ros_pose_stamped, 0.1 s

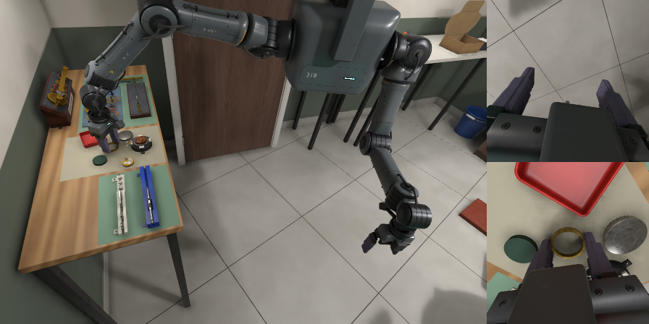R 193 -790 871, 0 0 -100, -97 25 0, 49. L 509 207 770, 0 0 -100, 0 -100 0, 94. Camera 926 -332 1566, -70 5 -71, -1 100 9
right_pose: {position: {x: 0.1928, y: -0.7898, z: 0.8707}, orientation: {x: -0.614, y: 0.789, z: 0.002, w: 0.001}}
right_gripper: {position: 0.0487}
left_pose: {position: {x: 0.5094, y: 0.2071, z: 0.7695}, orientation: {x: -1.000, y: 0.000, z: 0.000, w: 0.000}}
left_gripper: {position: 0.0940}

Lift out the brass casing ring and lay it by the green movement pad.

right_pose: {position: {x: 0.1937, y: -0.7901, z: 0.8667}, orientation: {x: -0.614, y: 0.789, z: 0.003, w: 0.002}}
right_gripper: {position: 0.0607}
left_pose: {position: {x: 0.5098, y: 0.2064, z: 0.7696}, orientation: {x: -1.000, y: 0.000, z: 0.000, w: 0.000}}
